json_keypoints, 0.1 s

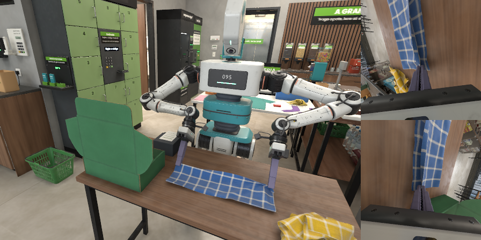R 471 -119 30, 60 1 -80, 80 1 60, 2. L 445 284 29, 60 1 -80, -80 -1 -60, 2. Base. Camera 1186 205 558, -85 -38 -36, -42 91 2
{"right": {"points": [398.3, -120.5, 125.2, 461.8, -119.1, 22.8, 479.7, -118.8, 36.3]}, "left": {"points": [373.1, 283.0, 124.8, 436.6, 284.0, 22.4, 454.2, 284.2, 35.7]}, "base": [0.0, 0.0, 0.000]}

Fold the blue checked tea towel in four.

{"right": {"points": [398.6, -120.3, 126.9, 453.8, -119.2, 18.4, 486.2, -118.1, 42.5]}, "left": {"points": [371.9, 282.3, 125.7, 428.4, 284.1, 17.9, 460.4, 284.3, 42.2]}, "base": [-0.2, 0.0, 0.000]}
